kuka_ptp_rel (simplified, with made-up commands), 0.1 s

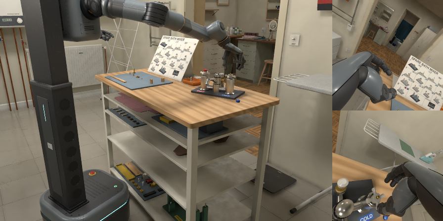R joints 10 82 -25 80 55 -47 53, 537 -668 1009, -1 -1 -100, 76 -65 0, 54, tips 16 12 124, 27 82 125, 6 82 124, -13 40 66. L joints 1 72 -3 96 131 -36 11, 587 358 1109, 19 -91 -38, -98 -21 0, 19, tips 17 -22 124, 26 -71 125, 6 -44 75, -13 -40 67. Torso joints 779. Base. Camera -808 -1313 1288, 73 60 -34, 63 -78 -1

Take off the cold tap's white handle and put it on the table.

R: PTP_REL {A1 0.18, A2 -0.27, A3 -0.18, A4 -0.16, A5 -0.29, A6 0.04, A7 0.10}
R: GRIP(54.0)
L: PTP_REL {A1 -0.09, A2 -0.03, A3 0.11, A4 -0.03, A5 0.06, A6 -0.07, A7 -0.08}
